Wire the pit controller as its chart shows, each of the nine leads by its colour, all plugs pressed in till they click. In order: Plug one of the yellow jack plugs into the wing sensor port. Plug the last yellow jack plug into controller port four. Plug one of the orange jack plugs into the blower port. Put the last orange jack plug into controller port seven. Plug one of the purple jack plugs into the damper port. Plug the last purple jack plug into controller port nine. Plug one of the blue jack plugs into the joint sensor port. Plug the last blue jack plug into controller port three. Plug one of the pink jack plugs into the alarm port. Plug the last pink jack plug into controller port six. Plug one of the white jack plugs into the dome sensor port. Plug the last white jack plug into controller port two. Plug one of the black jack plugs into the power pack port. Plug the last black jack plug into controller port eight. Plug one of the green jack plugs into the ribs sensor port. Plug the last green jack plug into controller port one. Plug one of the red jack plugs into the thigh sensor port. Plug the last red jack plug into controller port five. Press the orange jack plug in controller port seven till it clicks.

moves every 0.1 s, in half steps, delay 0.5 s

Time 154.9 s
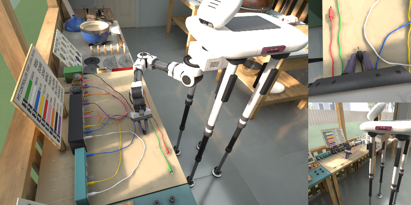C542 R494720431519587454408500461023e489672548

R499496502
R494478501500504500500
R489458504500506500500
R485442506500510500500e504464508
R479436506500514500500
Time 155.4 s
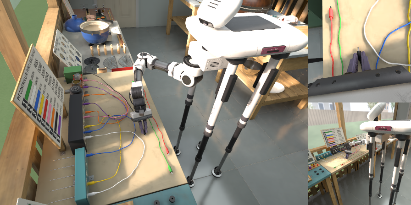C542 R494720431519587454408500461011e489672548

R467440509500520500500
R457448512500524500500
R448462517500530500500
R444474519500536500500e518470519
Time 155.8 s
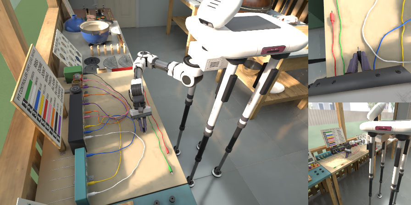C542 R492714432518587454407500464011e489670549

R441480519500538500500
R440482521500538500500
R438484519500538500500
R438488519500538500500
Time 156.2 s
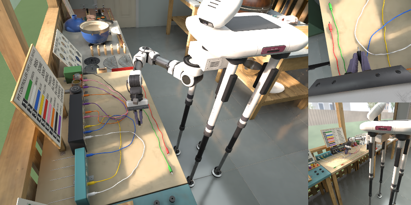C542 R487703433512587452403500476011e491662551

R440490521499536502500e512474510
R440492523499536502500e511476506
R441496522500538500500e506478502
R440498521500538500500e503482500
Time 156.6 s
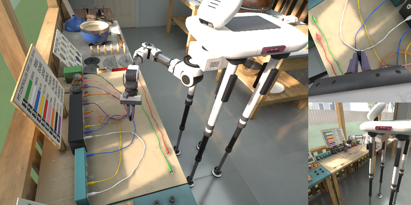C542 R474699437499587450400500502011e494657554

R440500521500538500500e501482498
R440500523500536500500e499482494
R443500523500536500500
R443500523500538500500
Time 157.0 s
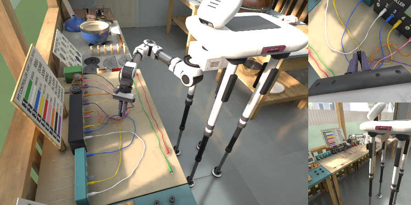C542 R462696442485587452404500529011e496653556

R440502523502538501500
R440504523502538501500
R444506522500536500500e490484484
R447510521500534500500
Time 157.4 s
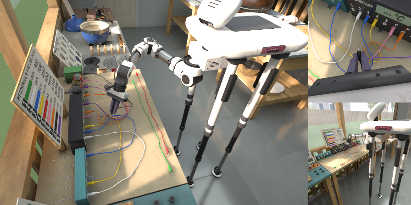C542 R447696447472587459417500556011e496649556

R450514521499532502500
R451518522499532502500
R452522521500530500500
R454522519502530501500e484498479
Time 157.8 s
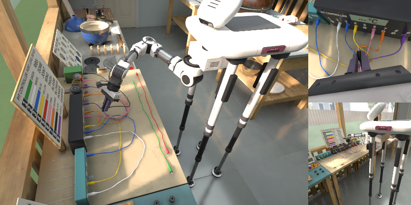C542 R437696451463587467433500574011e495646553

R462520515502526501500e487496481
R473514511500518500500
R485508509500510500500
R495502503
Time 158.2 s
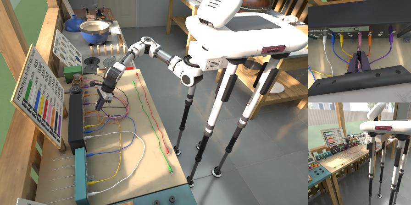C542 R424700456455586477455501590011e493646550

hold
hold
R495504516
R486510533
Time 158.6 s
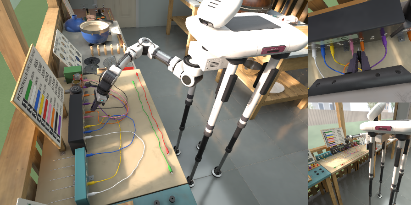C542 R417703459452586485470500596011e490646547

R479516545
R476520545e514512521
R478524534
R479524519
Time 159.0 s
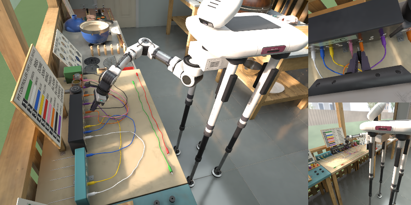C542 R417703459452586486471500596011e489646546

R479516504
R477506497
R475500493
R475500493
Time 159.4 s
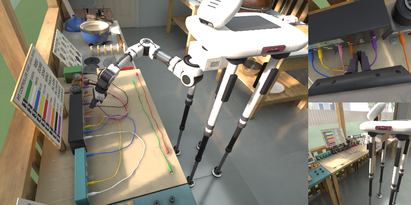C542 R413707468452586486471500596011e492648550

R472500490
R472500490
R474498491e492500488
Re497498495
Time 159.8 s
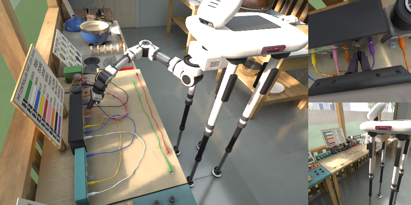C542 R409710469452586486471500596011e491651550

R484498495
hold
hold
R494498498497498503500
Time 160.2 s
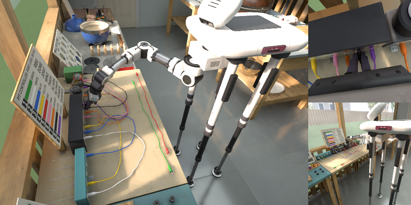C542 R405710468453588487472499596011e488652547

R504498501499498502500
hold
R506498499500500500500
hold
hold
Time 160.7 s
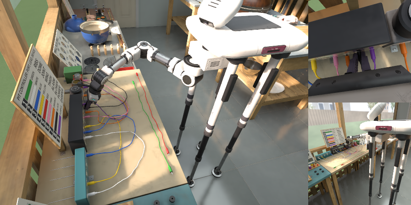C542 R405710468454588487472499596011e488651546

R506498499500500497512
hold
hold
hold
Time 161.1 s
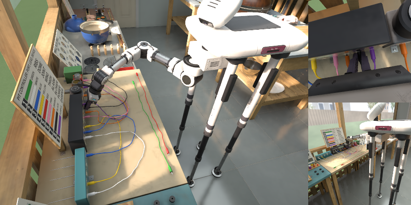C542 R405710468453587486471500596011e488652547

hold
hold
R506490502
R518472507e512476510
R535452505500498500500
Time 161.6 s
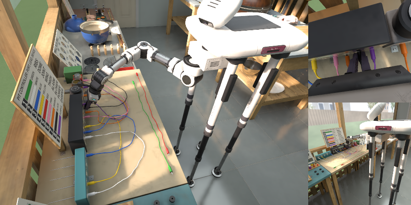C542 R405710468454587486471500596011e488652547

R550440499502494501500
R566448479500484500500
R577470452500474500500e516482513
R585490433500468500500e506490505
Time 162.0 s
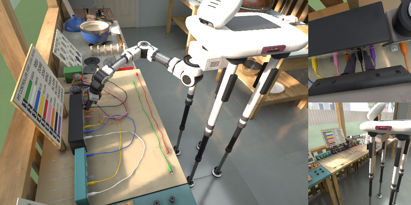C542 R406709468454588486471500596023e489651547

R586498426500464500500e500496500
R587500424500464500500e494504495
R587500424498464499500e490502490
R589500425498464499500e487502484
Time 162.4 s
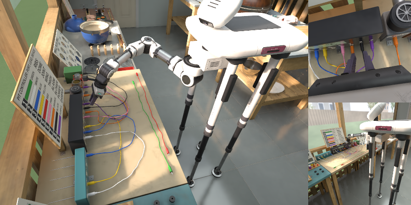C542 R416699467454587484466500594023e494645551

R588500427500462500500e484502479
R587500424500462500500e479504475
R586500426500464500500e476502470
R589500425498464499500e473502463
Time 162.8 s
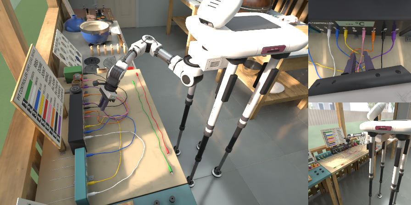C542 R434697453459587473444499583023e494644551

R589500425498464499500e472502459
R588498427498464499500e469504452
R589498428500464500500e469500446
R589500428500464500500e468502438
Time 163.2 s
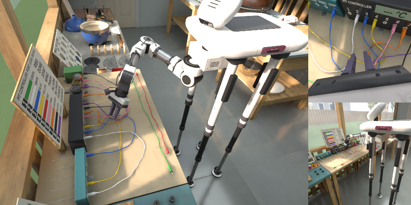C542 R452697437468587463424499565023e490644547

R589500428500462500500e468506435
R588500427498462499500e470504429
R589500428498464499500
R588502430499464502500
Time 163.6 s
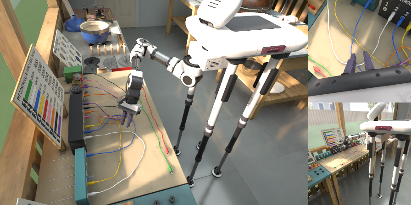C542 R470697422478587456410500544023e485644538

R588504430499464502500
R585512430498464499500e483508406
R584520434498466499500
R579530438500468500500
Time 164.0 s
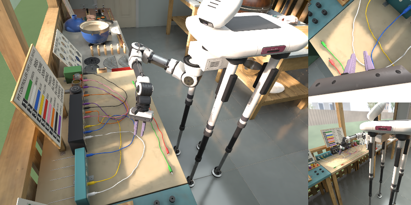C542 R489697406491587452402500518023e478644524

R575540442500470500500
R560542451498476499500
R546538465498482499500e500520449
R528524479500488500500
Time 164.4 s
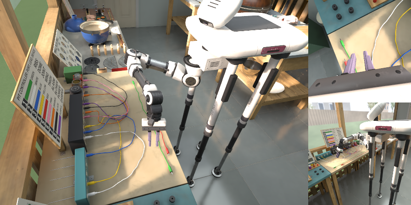C542 R505698393502587450400499496023e474646505

R512510492
hold
hold
R500500500
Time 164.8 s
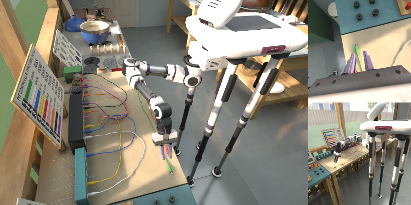C542 R522705381513587452404500473023e472651487

R501510496
R503526487498504499500
R504538485
R503536490500504500500
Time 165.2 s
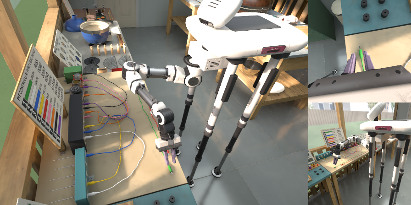C542 R527709377517587453406500467023e473652483

R500532497
R500530500
R500524500e500508497
R500512500
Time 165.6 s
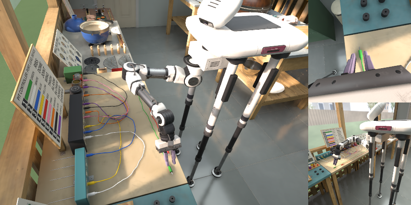C542 R527712376516587453405500467023e473654482

hold
hold
R500500500500500500477
hold
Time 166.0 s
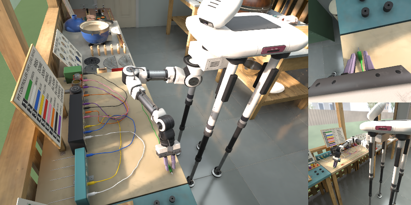C542 R527718375515587453405500469023e473658480

hold
hold
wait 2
R500496500
R496478499500502500500
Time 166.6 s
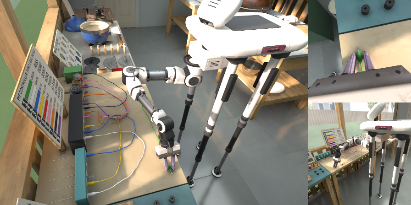C542 R527720375515587453405500469023e473658480

R488456498500506500500
R483440499500510500500e502464510
R477432497500512500500e504458511
R464436494500518500500e503460515
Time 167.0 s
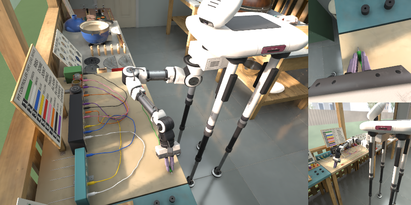C542 R527720375515587453405500469011e473658480

R449444492500526500500
R438460491500532500500
R432472491500536500500
R429480489500538500500e504476508
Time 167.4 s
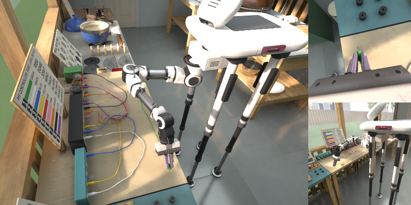C542 R525713374514587452404500473011e473654481

R428482490500540500500e506474502
R428486490502540501500e504476501
R429488492502538501500e505482494
R429492492500538500500e505484494
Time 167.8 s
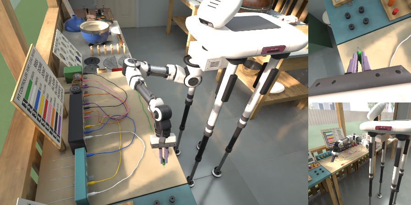C542 R516701373505587450401500490011e473647484

R428494493500540500500
R428496493500540500500
R428498493502538501500
R429500492500538503500e505490481
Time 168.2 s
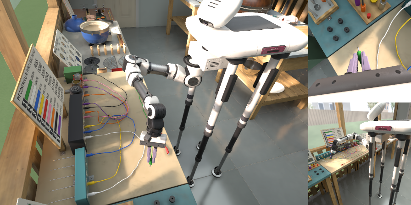C542 R501697371491587451402500518011e474642484

R431500493499538502500e506490479
R430500495500538500500e505494478
R430502495500538500500e505500475
R430506495500538500500e505502471
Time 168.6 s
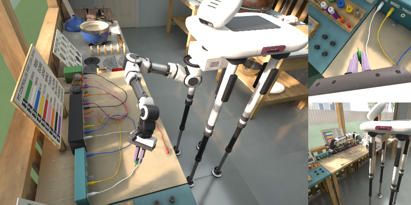C542 R486695369478587456411501545011e475640483

R433510494500538500500e506504467
R436514497500536500500
R441518496500534500500
R443524497502532501500
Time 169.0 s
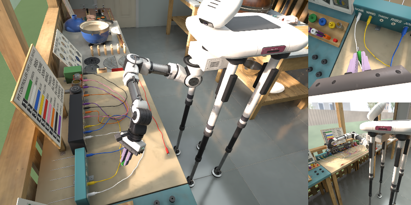C542 R471695368467587463426500567011e476639479

R445524494502530501500
R454522496500526500500
R466516498499520502500e505508478
R483508499499510502500
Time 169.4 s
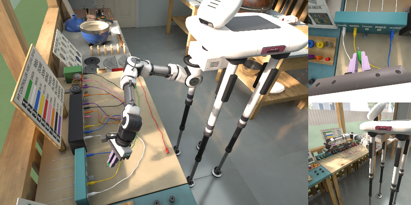C542 R457697367458587474447500585011e477640472

hold
R500500500
hold
R499500502
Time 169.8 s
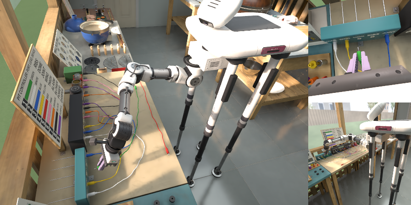C542 R446702366454587484467500594011e478644465

R495504516
R488510531
R482516545
R481520546e489500542
R479524535
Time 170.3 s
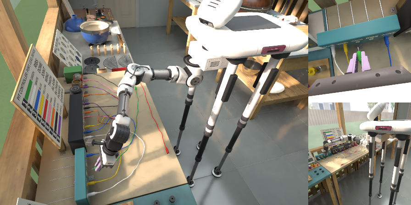C542 R444703366453587485471500596011e479644464

R482524519
R478516505
R474508497
R475502493
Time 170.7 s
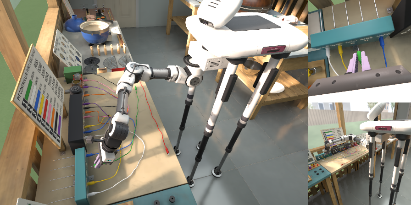C542 R441705371453587485471500596011e477645470

R475500493
R474498491
R472498490
R474498491
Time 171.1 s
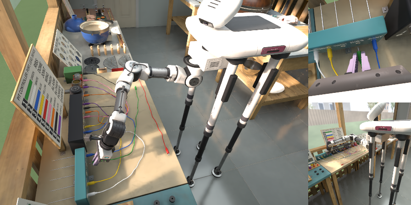C542 R437709376453587485471500596011e475646474

hold
hold
hold
R497496497499500502500e502492501
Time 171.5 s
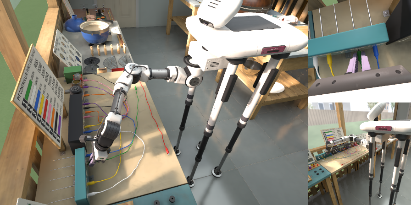C542 R433710375454588486471500596011e476648472

R503498500e500490503
hold
R503498500
hold
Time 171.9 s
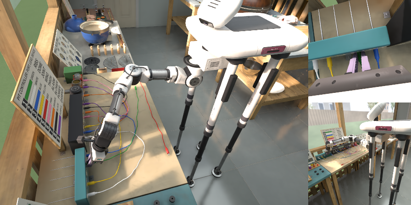C542 R431710375454588487471500596011e476649471

hold
R503498500501500498510
R504498501501500498508
hold
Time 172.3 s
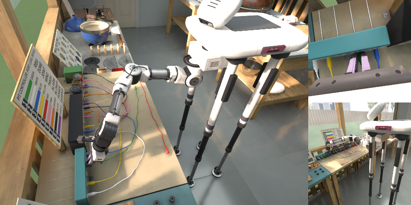C542 R431710375454588486471500596011e476648471

hold
R500500500
hold
R503500500499500502500
R509500502497500503500
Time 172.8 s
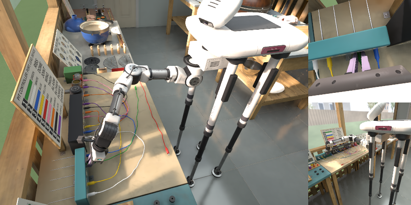C542 R431710375454588487471499596011e476648470

R510500503497500503481
hold
R503500500
hold
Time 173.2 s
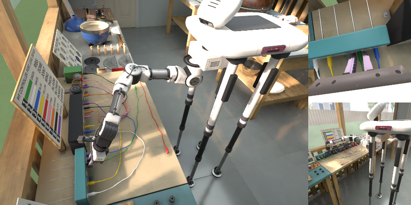C542 R432710375454588487471499596019e476648471

R500500500
R494500498
R490500497
R484500495500498503500
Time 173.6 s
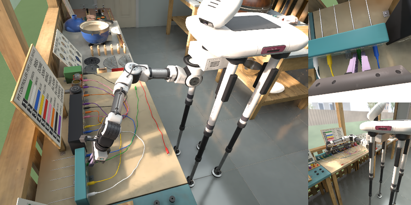C542 R433710375452587486471500596011e476648472

R482500493
hold
hold
R493500497497500503500
R503500500497500500500
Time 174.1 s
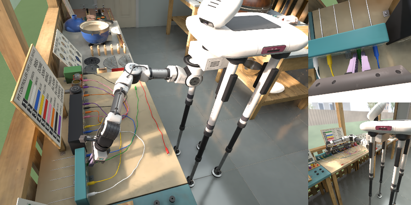C542 R433710375453587486471500596011e476648472

R504500501
R504500501500498500500
hold
hold
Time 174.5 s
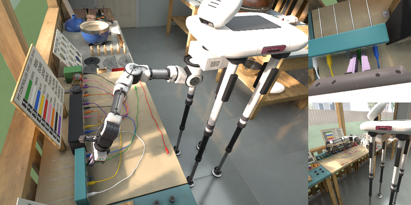C542 R433710375454588487471499596011e476648471

R503500500500500500512
hold
hold
hold
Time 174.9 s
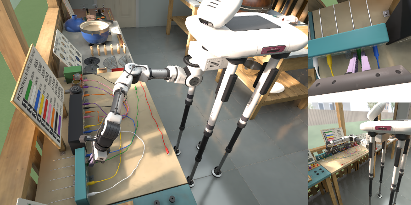C542 R433710375453587486471500596011e475648472

R502496501
R512480504e502482507
R524460509e504466514
R535444523500504500500
R541442541501510498500
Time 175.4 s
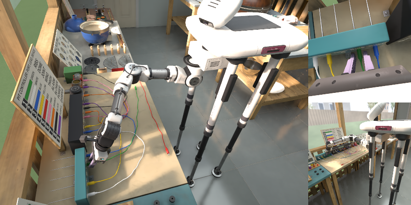C542 R433710375453587486471500596023e475648472

R536458570500520500500
R528480595500528500500e501462568
R521496610500534500500e497486577
R519500613501536498500e494506577
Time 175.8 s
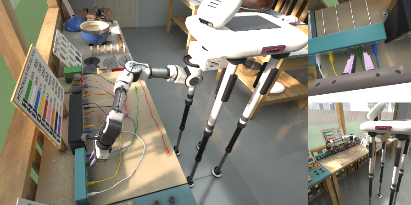C542 R436706376453587486471500596023e476645473

R519500613501536498500e498504578
R521500614500536500500e505492576
R522500616500536500500e512482577
R523500614501536498500
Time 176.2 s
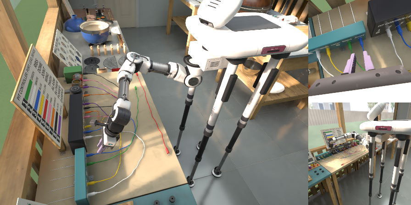C542 R443697389451587492483500599023e476637484

R522500613501536498500
R522500613501536498500e522488577
R521500614500536500500e528484577
R523500614500536500500e531488576
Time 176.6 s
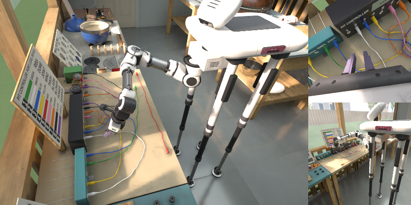C542 R447697413451587504508500600023e476636500

R523502614503536500500e534490579
R523502614503536500500e539490576
R525500613500536500500e546490576
R523498611500536500500e551492577
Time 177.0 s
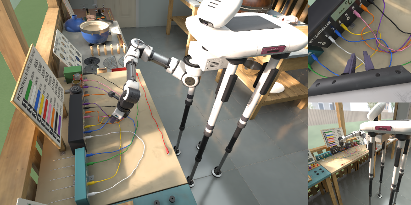C542 R452697436454587516532500595023e479633516

R523500611501534498500e555494575
R523500611501534498500e559496573
R526500611501536498500e564496570
R526500611502536501500e568498565
